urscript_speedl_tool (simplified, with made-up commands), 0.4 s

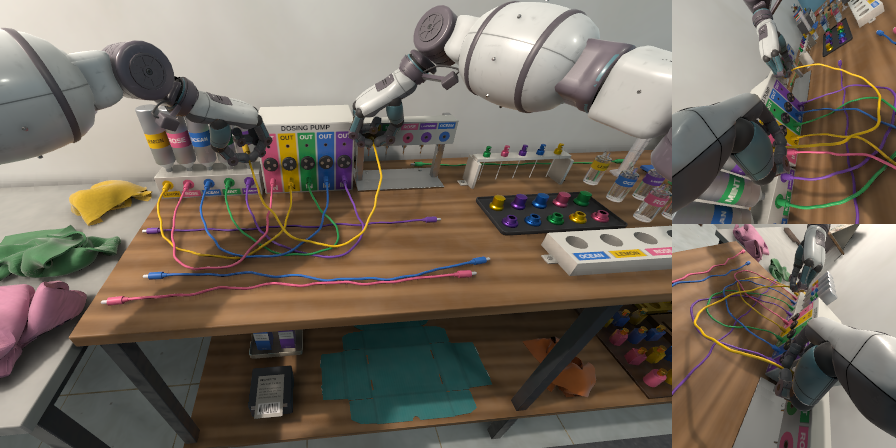R 90 307 697, 1 98 18, -100 2 -3, 0, tips 26 48 133, 28 70 136, 9 54 89. L -190 307 616, 4 97 24, -82 17 -55, 0, tips 22 -50 134, 28 -66 137, 9 -56 79. Base. Head -5 38. Camera 1247, 0 62 79, 100 0 0

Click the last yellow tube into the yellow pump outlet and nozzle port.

right: speedl(in_tool([0.026, -0.002, -0.007, 0.00, 0.00, 0.00]), a=5)
right: rq_move(246)
right: set_thumb([-0.001, -0.011, 0.003])
right: set_index([-0.001, 0.008, 0.001])
right: set_middle([0.000, 0.000, 0.004])
left: speedl(in_tool([-0.056, 0.117, 0.042, -0.24, -0.04, -0.64]), a=5)
left: rq_move(255)
left: set_thumb([-0.001, 0.004, 0.003])
left: set_index([-0.001, -0.004, 0.005])
left: set_middle([0.000, 0.000, 0.000])
set_base([0.001, 0.000, 0.000])
set_head([0.00, 0.00])
